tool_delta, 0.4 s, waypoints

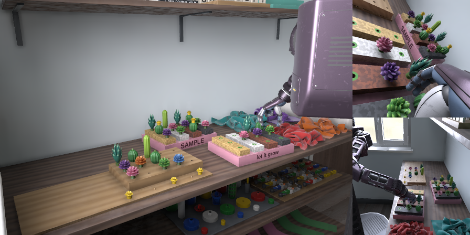R 387 345 1168, 0 100 0, -95 0 31, 49, tips 12 7 105, 20 69 105, 5 70 105, -9 35 49, -18 34 45. Base. Camera 1227, -1 26 97, 100 2 0

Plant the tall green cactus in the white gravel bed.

R528536439500499500501t501501500i500501500m500501500r500500505l500499503 B500500500
